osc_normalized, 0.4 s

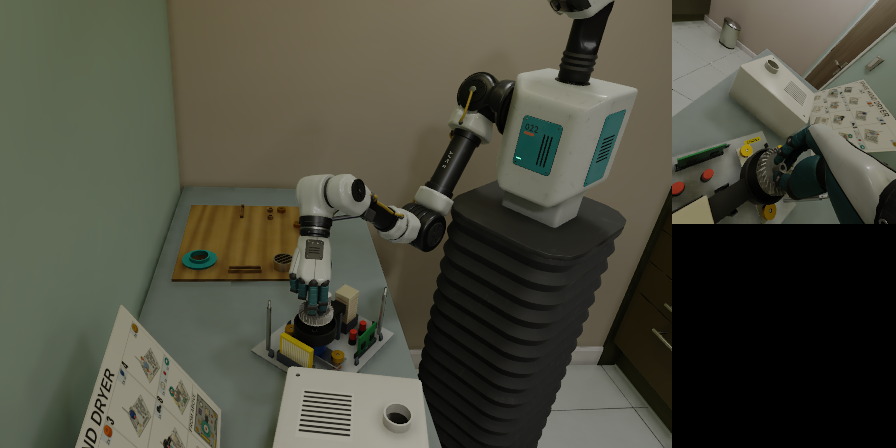R 528 -139 126, 2 1 -100, 67 75 2, 6, tips 15 37 124, 24 57 125, 6 57 125, -10 43 56, -22 42 51. Base. Camera 1077 464 761, -61 -63 -48, -75 66 8

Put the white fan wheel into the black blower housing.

[-0.001, 0.000, -0.038, -0.003, -0.029, 0.000, 1.00, 0.000, 0.000, 0.000, 0.000, 0.000, 0.000, 0.000, 0.000, 0.000, 0.000, 0.000, 0.000, 0.000, 0.000, 0.000, 0.000, 0.000, 0.000]
